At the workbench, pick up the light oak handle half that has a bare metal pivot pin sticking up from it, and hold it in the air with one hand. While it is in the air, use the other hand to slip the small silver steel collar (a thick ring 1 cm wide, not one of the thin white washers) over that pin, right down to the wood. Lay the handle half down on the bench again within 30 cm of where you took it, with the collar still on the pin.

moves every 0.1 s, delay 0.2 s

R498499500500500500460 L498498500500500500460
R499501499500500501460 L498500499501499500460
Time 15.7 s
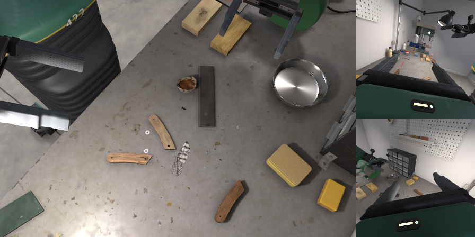C568 R467612303595529492503465406110e381547369 L540646348455507411411501545110e518587430

R501505498501500501460 L497503497502499500460
R503513496502501503465 L496508494504497499460
R505523493502501505500 L494514490507495499460
R507531491503502507500 L492519486510494499469
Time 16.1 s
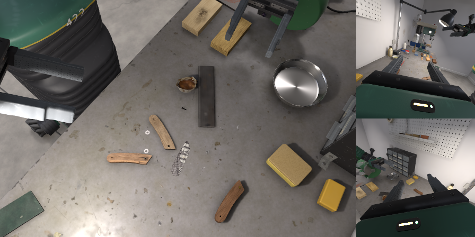C568 R467614303595531492503466406067e382547368 L540647347457509410410500543072e518586430

R509539490504502509500 L491524483513493499500
R510545490504502510500 L491527481514491498500
R509550491504503510500 L490530481515490498500
R508553494504503511500 L490531481516490498500
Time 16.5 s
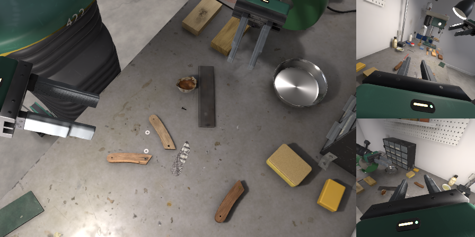C568 R471630299591542492505472404054e386547358 L537657341466524409406495534034e515582427

R507554498505503511500 L490531481516491498500
R505554500505503511500 L490531481516491498500
R503554502504503512500 L491532481516490499500
R501553505504503512500 L491532481515490499500
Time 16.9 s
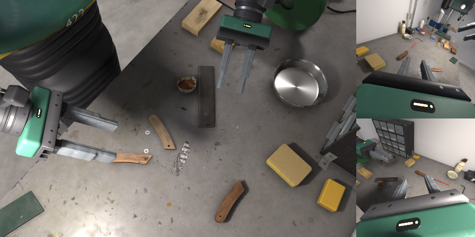C568 R476653297583555493505480402054e396550342 L533671332479544413402492519034e510578420

R500552507504503511500 L491532481515490498500
R498551510504503511500 L491532482516490498500
R496548511504503511500 L492531483516490498500
R494544511504503511500 L493530484515490498500
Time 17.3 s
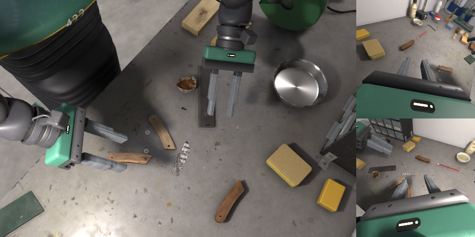C568 R477674298574567494504487401054e406557329 L530684325491561421400491505034e506577411

R493540512504502510500 L494528485513491498500
R492535512504502509500 L495526487512492498500
R493530512503502508500 L496524488511493498500
R493524510503502507500 L497520490510494499500e495514479
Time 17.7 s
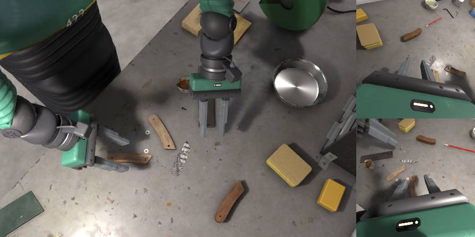C568 R475696303561579497502495400054e417566322 L526699317504578437401495488034e503580399

R495518509502501506500 L499516493508495499500e491511479
R496513507501501504500 L500511496505496498500e487507479
R497508505501501503500 L499507498503497499500e486505482
Le490503488
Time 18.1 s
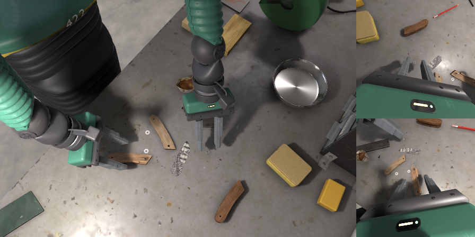C568 R473706307553585500500499400054e423571319 L526708313510585449402499480034e500586390

R499500502 L499500501501499500500e496502495
Le499501498
L500499502
R500498501
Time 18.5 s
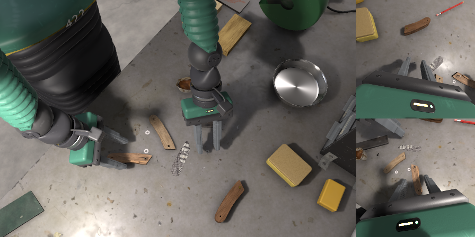C568 R472708308552585500499500400054e425573319 L526710312511587451403500477034e496587385

R500498501500500500482 L499499501500500500484
R500500501 L499500500
R501504501 L500502499
R502507500 L500505498
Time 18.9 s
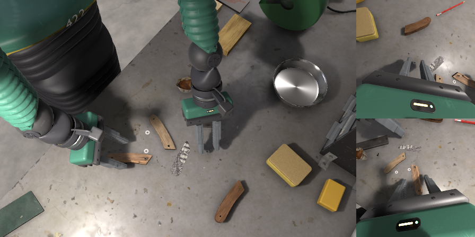C568 R472708308552586500499500400054e425573319 L526710312511587451403500477022e495587385

R503509500 L501508497500500499500
R503509501 L501508498
R502508501 L500507499
R501506501 L500505500
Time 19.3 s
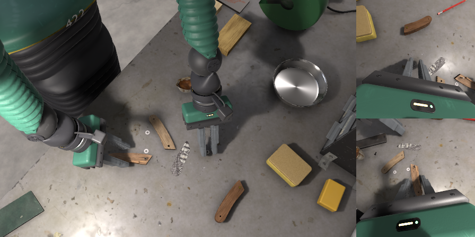C568 R473712308552586500500500400036e427576318 L526713310512587452403500477018e496589384

R500504501 L500504500
R499502501
hold
hold
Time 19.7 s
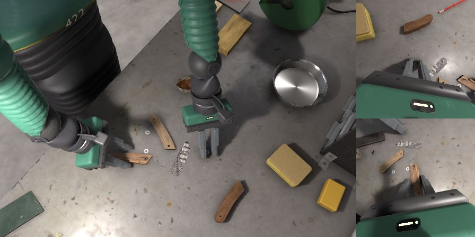C568 R474715308552585500499500400036e430579317 L526715310512587451403500477018e498592384

hold
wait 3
R500498501
hold
hold
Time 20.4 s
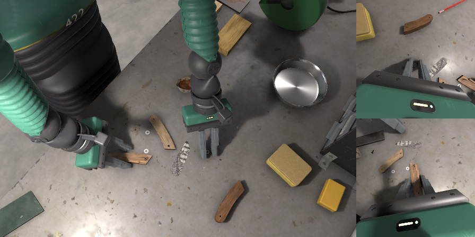C568 R474715308552586500499500400036e430579317 L526715310512586451403500477018e498592384

R500499500500499500464 L499502501500500500490
hold
hold
hold
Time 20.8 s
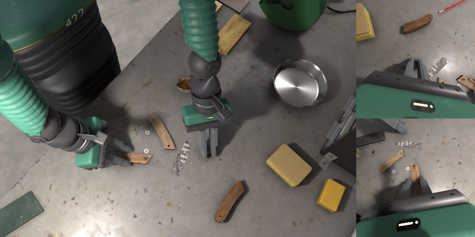C568 R474715308552585500500500400027e430579317 L526715310512586451403500477013e498592384

hold
L499502500500500500497
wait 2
R500494500 L499495501500501500500
R500489501 L497487502499502500500
R501481502500499500500 L490474504497505500500
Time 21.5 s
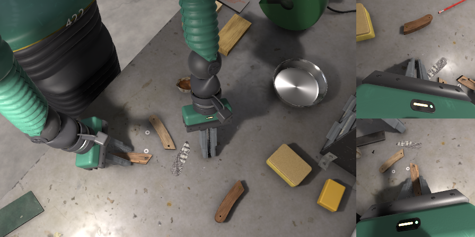C568 R474715308552586500500500400025e430579317 L526715310512586451403500478009e499592384

R502475505500496500500 L482464508494509500500e511477531
R504473507500494500500 L475461513493512500500e505473531
R506473508500494500500 L470464515492513500500e493471522
R507474508500494500500 L464468514492514500500
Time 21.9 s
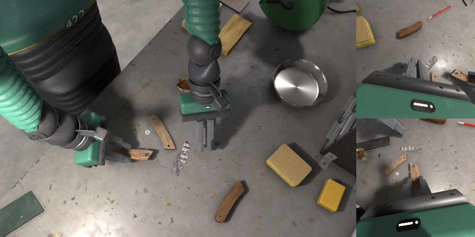C568 R475707308552586502504500400025e425573319 L522703312507584446401500487009e500585391

R508476508500494500500 L461471512492514500500
R508479508500494500500 L460476510493513500500
R508482508500495500500 L462481508494512500500
R506487507500496499500 L466487502494510500500
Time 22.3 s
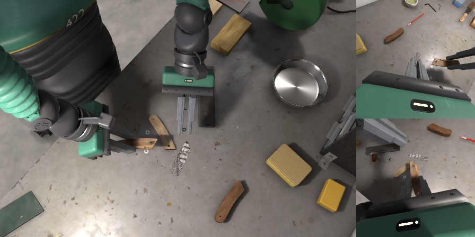C568 R478696311551586506513500401025e417566322 L507690317496577436400500507009e495573400

R504492505e496498499 L472493496495508501500
R502496503501499500500 L482499493497505501500
R501498501 L491502493499503500500
L497501496
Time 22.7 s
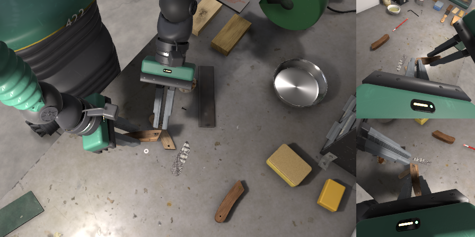C568 R481691314551586509517500402024e414563323 L494686318487572432402501520009e491568401

hold
hold
hold
hold
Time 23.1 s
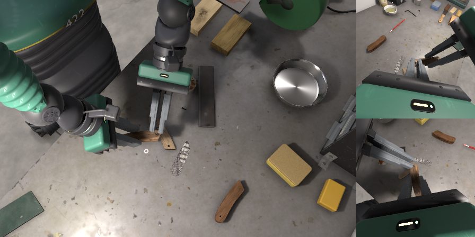C568 R481691314551586509518500402025e414563323 L493686316486572432402501521009e491569400

R499499501 L499498501
R499499502 L499497502
hold
hold
hold
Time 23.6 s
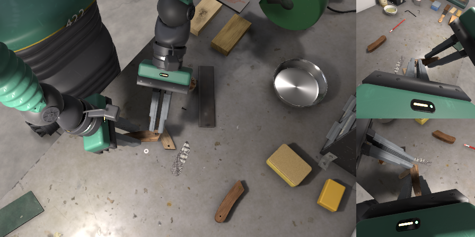C568 R481691314551586509518501402025e414563323 L493686316486572432402501521009e491569400

L498499498
L497499495500500501500
L497499495
L498500496
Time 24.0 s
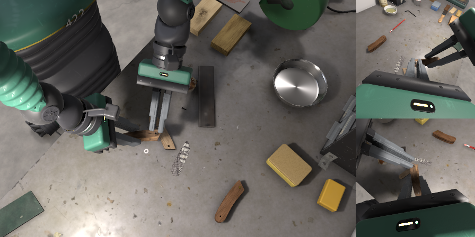C568 R481691314551586509518500402025e414563323 L493686316486572432402501521009e491569400

L498501498
hold
L499500500
L499500499
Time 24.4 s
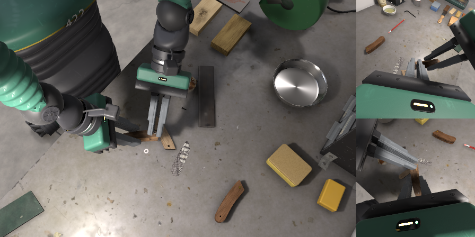C568 R481691314551586509517500402025e414563323 L492687314485572432402500521009e492570399

L498500499502500499500
L498500499505500499500
L498500500508500499500
R500498501500499499500 L498500501510500498500
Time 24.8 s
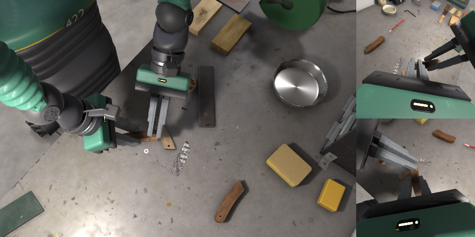C568 R481692314550586509517500401025e414563323 L492687313486573433402500521009e491570398

L499500500511500498500
R500498501 L499501500510500498500
L499502500508500498500
L499503501505500499500
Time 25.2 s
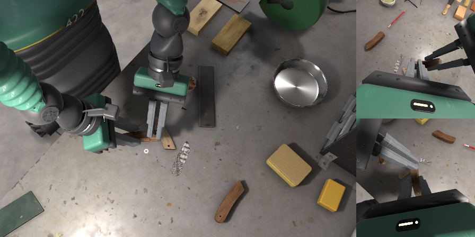C568 R481691314551586509518500402025e413563323 L492687313488582443402500521009e488569397

L500504501503499499500
L500504502
L500503502500500500500
hold
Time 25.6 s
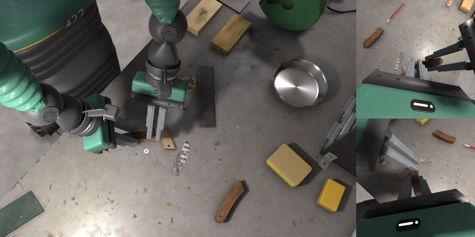C568 R480691314551586510518500402025e414563323 L492689312490586451402500521009e480568391

hold
hold
L499498502
R500498501500500499500 L499496502
R499498501500500496500 L500493502498500500500
